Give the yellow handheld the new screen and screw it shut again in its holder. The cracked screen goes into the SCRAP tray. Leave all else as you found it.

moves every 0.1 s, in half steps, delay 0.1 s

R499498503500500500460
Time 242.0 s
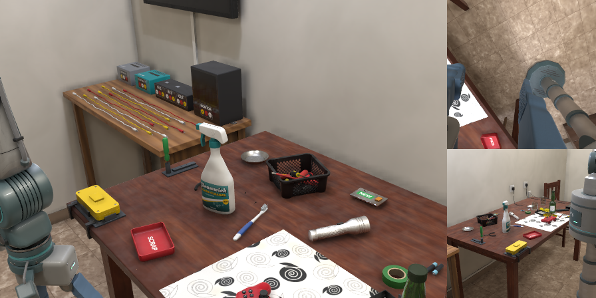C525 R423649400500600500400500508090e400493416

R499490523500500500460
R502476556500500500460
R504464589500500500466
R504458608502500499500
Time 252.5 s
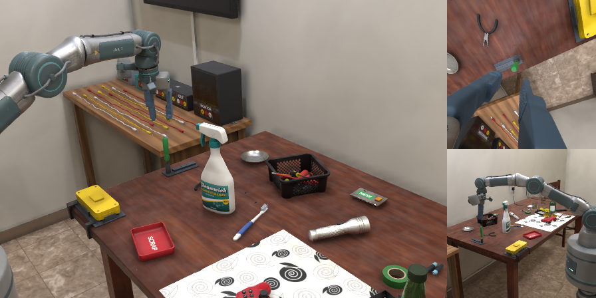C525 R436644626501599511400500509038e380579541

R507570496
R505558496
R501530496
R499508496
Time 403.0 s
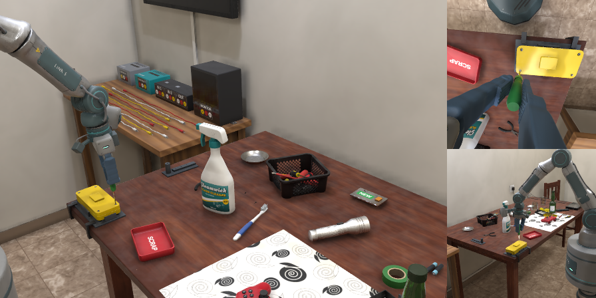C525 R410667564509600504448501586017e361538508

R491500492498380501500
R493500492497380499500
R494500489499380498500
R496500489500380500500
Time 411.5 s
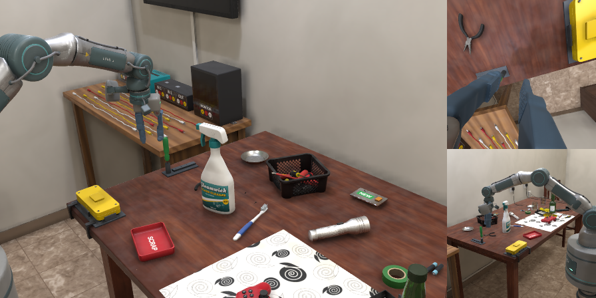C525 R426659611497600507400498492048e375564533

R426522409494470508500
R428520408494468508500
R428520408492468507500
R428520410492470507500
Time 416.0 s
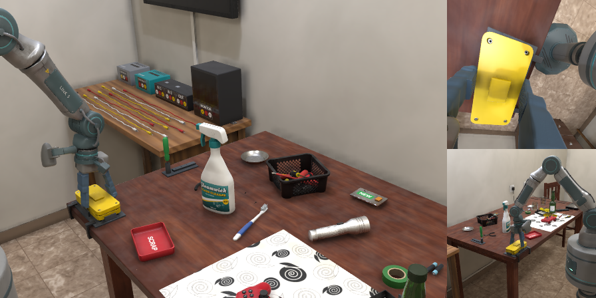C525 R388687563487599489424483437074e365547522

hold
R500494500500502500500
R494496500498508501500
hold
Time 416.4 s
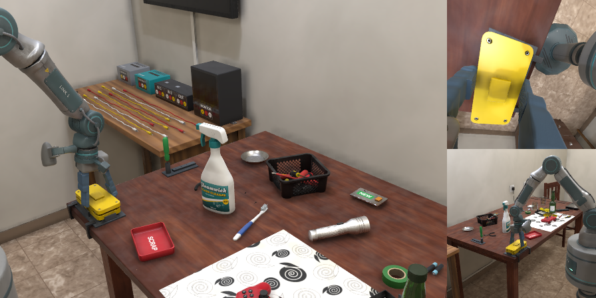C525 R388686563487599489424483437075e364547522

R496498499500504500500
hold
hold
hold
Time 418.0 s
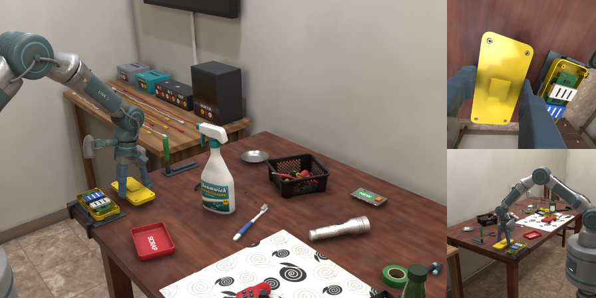C525 R412692581485598489424481438075e378564532

R497514499
hold
hold
R497500499500500500510
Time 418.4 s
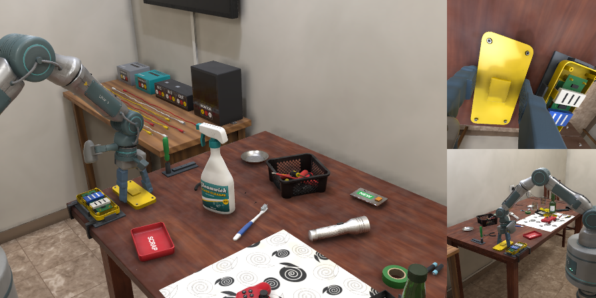C525 R412694581486598490424483438075e379566533

R497498499500500500509
hold
hold
hold
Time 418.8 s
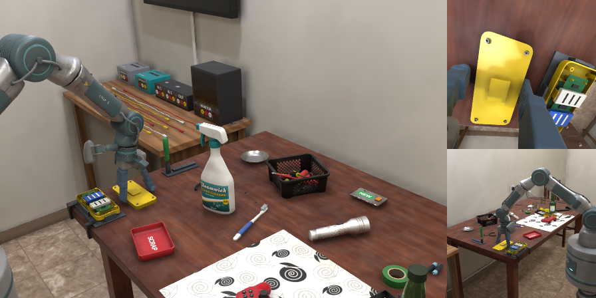C525 R412695582486598490424483438085e378566533

hold
hold
hold
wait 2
R497474497
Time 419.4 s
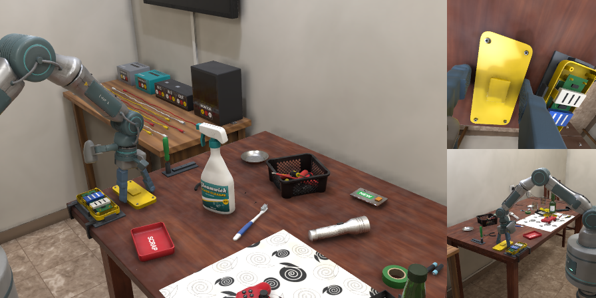C525 R412695582486598490424483438084e379566533

R494450496500506500460
R486442490503532501460
R476452485505560503460
R471464482505578503463
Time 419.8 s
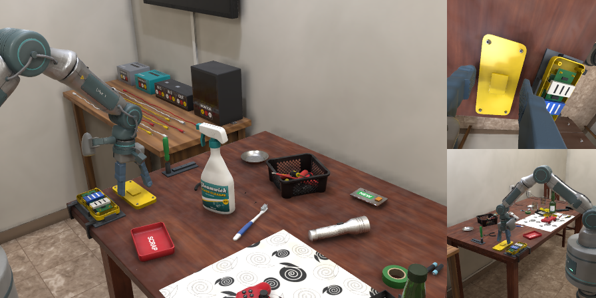C525 R411687581485598492419483444068e377561530

R470470480507584502500
R470476480507586502500
R470474480508586499500
R470474480506584498500
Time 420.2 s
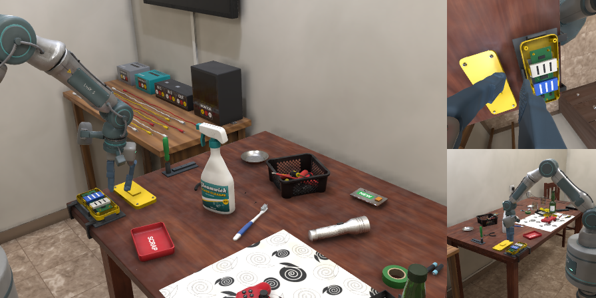C525 R406682578482598504402483489031e373551521

R472474480506584498500
R474476479505584496500
R474480479505582496500
R478498484505566496500
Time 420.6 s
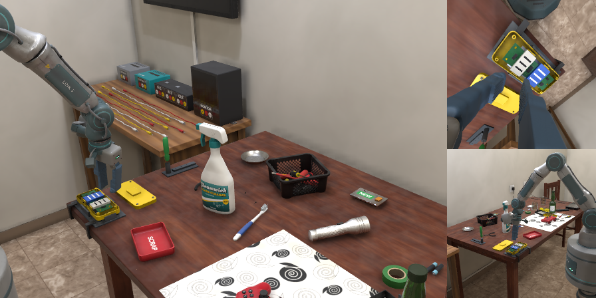C525 R400677573491598518416483552031e366542513

R486518488503546497500
R493522492501524497500
hold
hold
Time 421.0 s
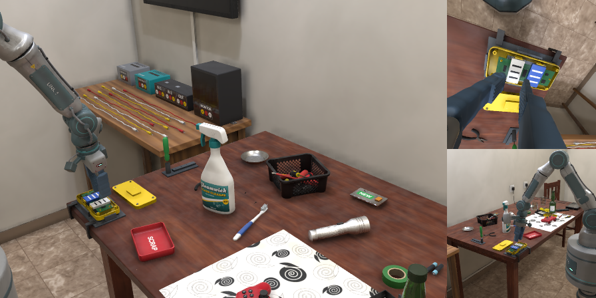C525 R397679571501598522440483578031e362540512

hold
hold
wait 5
R496514499
R495530497500502500500
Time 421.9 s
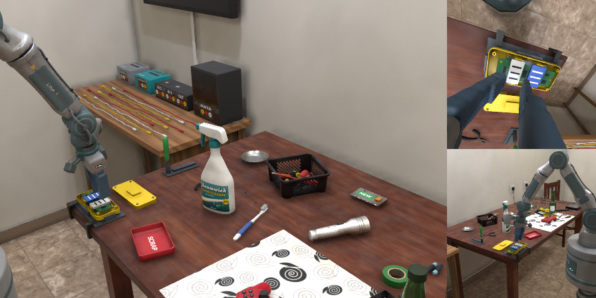C525 R397679571501598522440483578031e362540512

R495532497
R497522499
R497514499
R499512498
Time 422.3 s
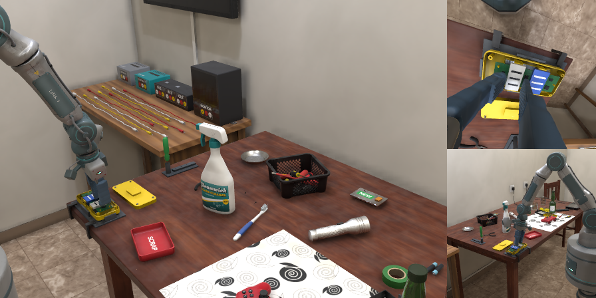C525 R396685571501598522440483578031e364543515

hold
R499502498
R497500499
hold
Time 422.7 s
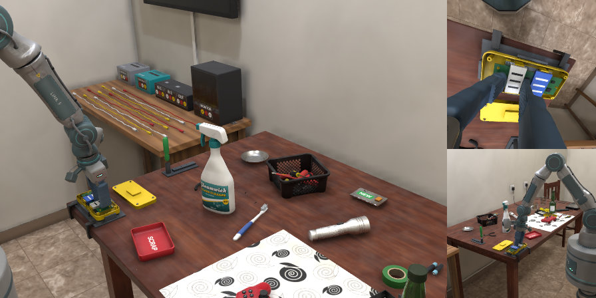C525 R396687571501598522440483578030e365544516

hold
R497500499502500499486
hold
hold
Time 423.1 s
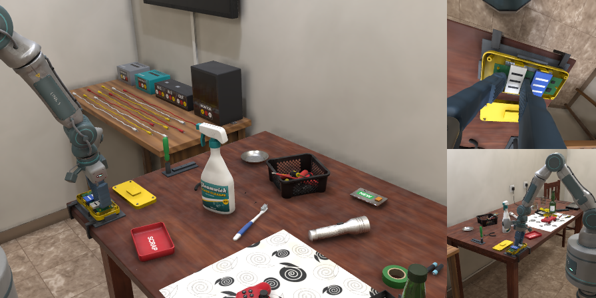C525 R396687571501598522440483578030e365544516

hold
R497500499500500500500
hold
hold
hold
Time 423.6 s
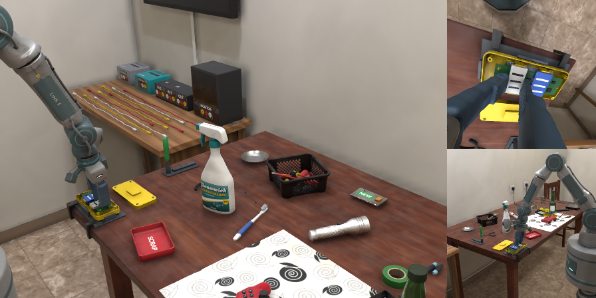C525 R396687571501597523440483578025e365544516

R499508498501500502500
R499516496506500504500
R498520494509500510500
R498522494513500513500
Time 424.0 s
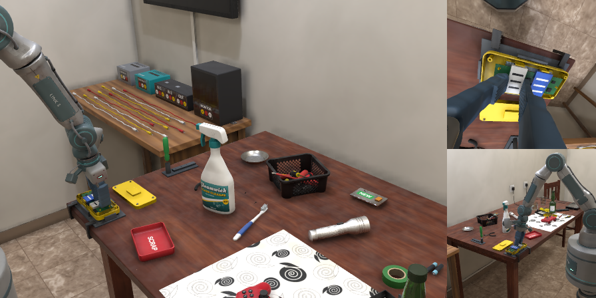C525 R396687571500597525440480578025e366544516

R498522494515500514500
R499522496520500517500
hold
hold
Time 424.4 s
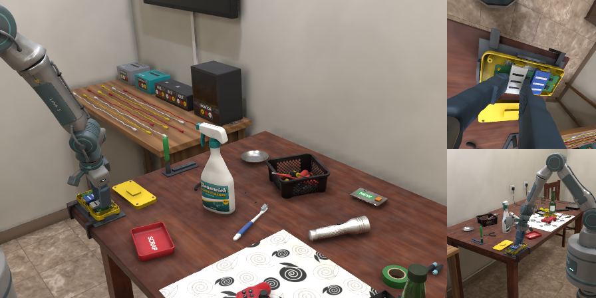C525 R397686571493594533442469575025e369544514

hold
R497526497506500504500
hold
hold
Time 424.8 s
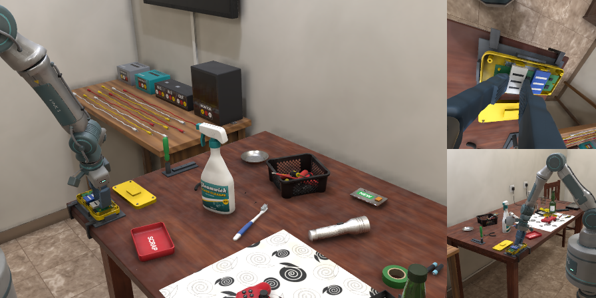C525 R397686571493594533442469575025e369544513

hold
R497514499503500503500
R497502499503500501500
R497490499
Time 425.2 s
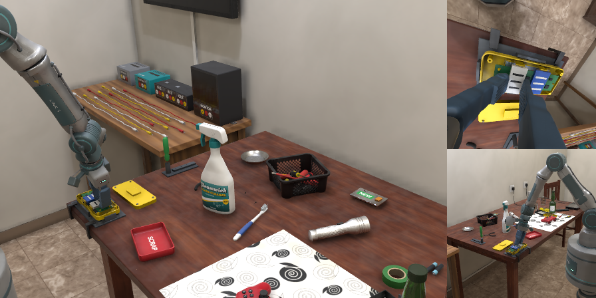C525 R397686571493594533442469575025e369544513

R499476498500500500500
R506454494
R515444489
R546466474497498497500
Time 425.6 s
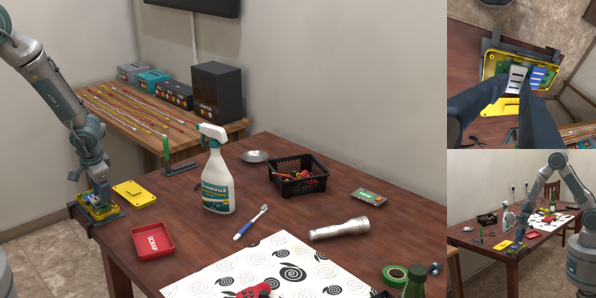C525 R398680570493594534442469575025e367541510

R578500462494498496500
R596524454494498496500
R596528452494498496500
R586532453494498496500
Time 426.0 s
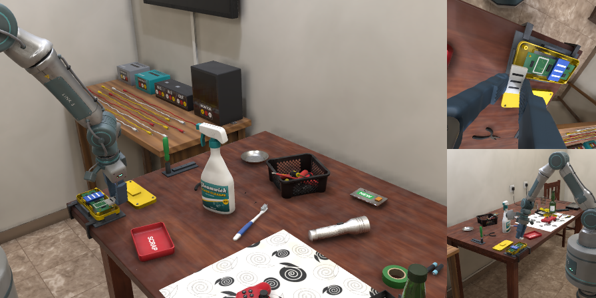C525 R413681563495595531440472575025e372542506

R575538459494498496500
R550546473
R523548486
R505540496499500496500
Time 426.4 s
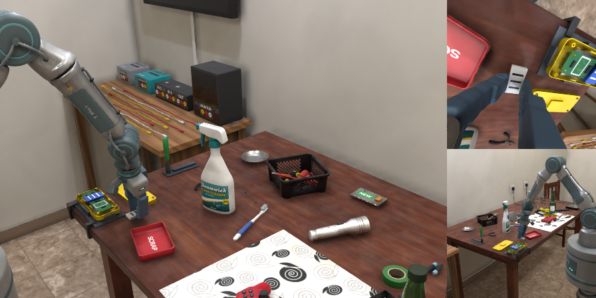C525 R427689556496596528439475575025e384549506

R499530498
R497516499
hold
hold
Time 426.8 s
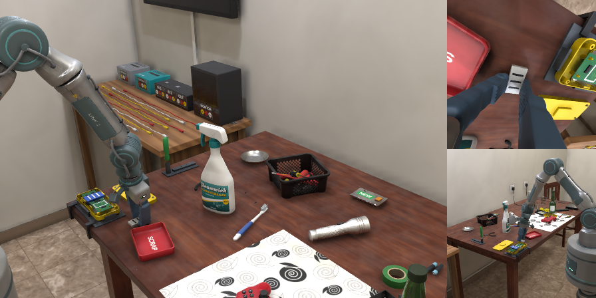C525 R427694556497596527438477575025e387553508

R497500499500500500510
R497498499500500500505
hold
hold
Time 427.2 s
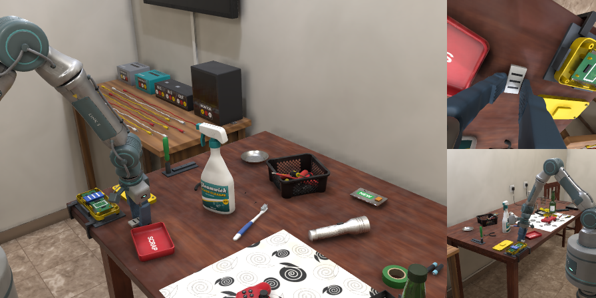C525 R427694556496596527438476575032e387553508

hold
hold
hold
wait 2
R497478499
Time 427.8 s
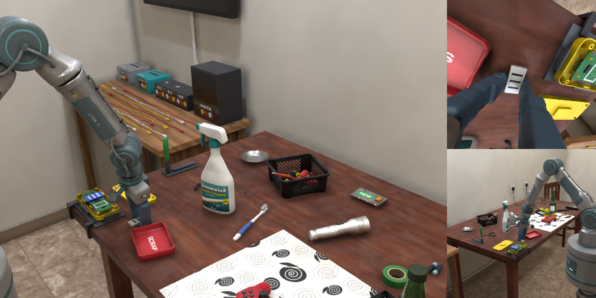C525 R427694556497596527438477575029e387553508

R492456502500500500508
R466442519497500497500
R437448538494500496500
R414458553494502494500
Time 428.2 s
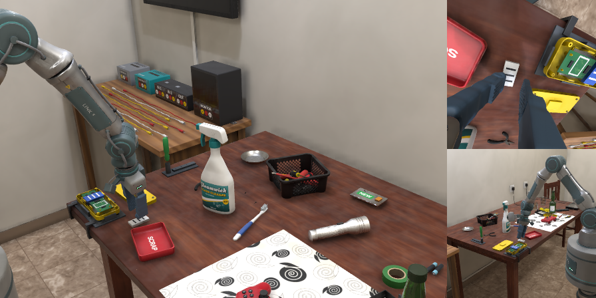C525 R423686558498597526438479576036e382548507

R409466557492502494500
R408468560492502494500
R407470558492502494500
R407470558492502494500
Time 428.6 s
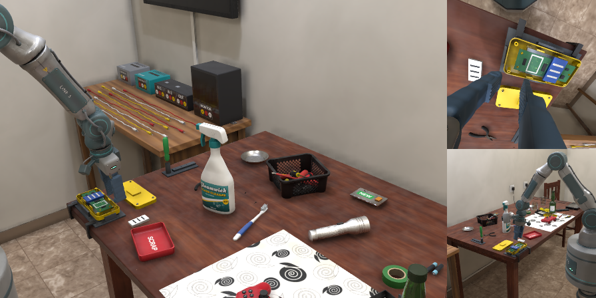C525 R408680569502598520438485577037e368542512

R411474555492502494500
R434496543494502496500
R458520524497502499500
R482522508
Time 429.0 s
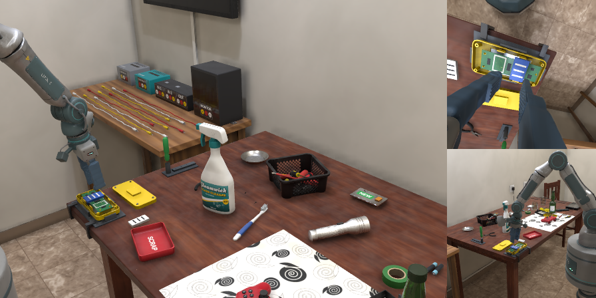C525 R390677580507599514439493579037e356540516

hold
hold
hold
hold
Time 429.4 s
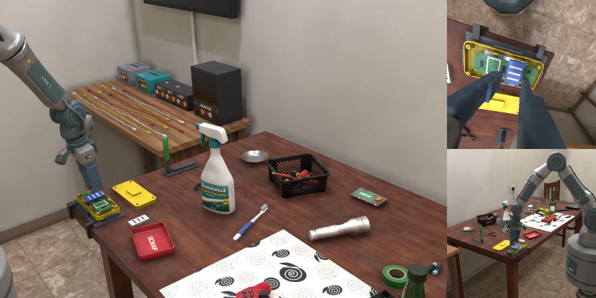C525 R389679581507599514439493579037e356542519

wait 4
R497498499
R497506499
R497522499
R499532498
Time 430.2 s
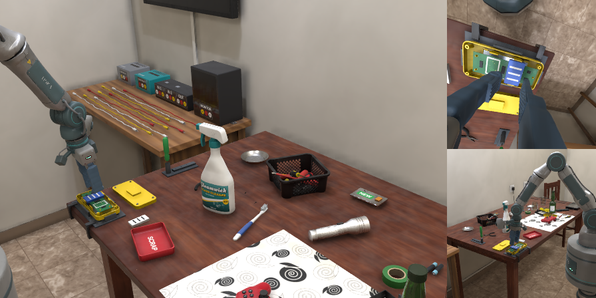C525 R389681581506599514439492579037e356542519

R499528498
R499518498
R497514499
R497510499
